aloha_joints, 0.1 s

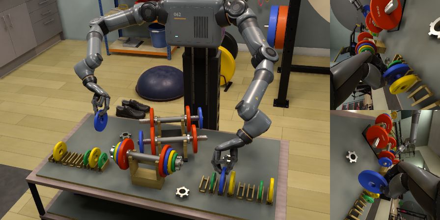R joints 11 76 -23 107 106 -37 -95, 581 -324 937, 64 0 -77, 2 100 1, 6, tips 17 37 123, 25 60 125, 6 60 124, -14 43 56. L joints 48 40 -40 52 101 -51 -110, 739 261 858, 57 -1 -82, 2 100 1, 7, tips 17 -35 123, 25 -59 124, 6 -58 124, -13 -41 64. Torso joints 707. Base. Camera 1695 380 1727, -80 -28 -53, -29 95 -6
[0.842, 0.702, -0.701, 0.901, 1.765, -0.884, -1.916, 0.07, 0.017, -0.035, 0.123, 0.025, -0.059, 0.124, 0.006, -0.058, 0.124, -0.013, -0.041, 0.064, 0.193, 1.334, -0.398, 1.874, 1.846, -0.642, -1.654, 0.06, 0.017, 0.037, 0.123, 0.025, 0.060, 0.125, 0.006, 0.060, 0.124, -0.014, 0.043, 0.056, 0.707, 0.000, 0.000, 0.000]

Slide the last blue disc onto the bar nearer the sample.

[0.837, 0.708, -0.700, 0.912, 1.765, -0.882, -1.912, 0.00, 0.022, -0.071, 0.104, 0.023, -0.039, 0.115, 0.006, -0.040, 0.114, -0.013, -0.041, 0.062, 0.189, 1.342, -0.394, 1.883, 1.847, -0.639, -1.648, 0.00, 0.021, 0.071, 0.105, 0.023, 0.035, 0.113, 0.006, 0.043, 0.116, -0.014, 0.043, 0.056, 0.707, 0.000, 0.000, 0.000]
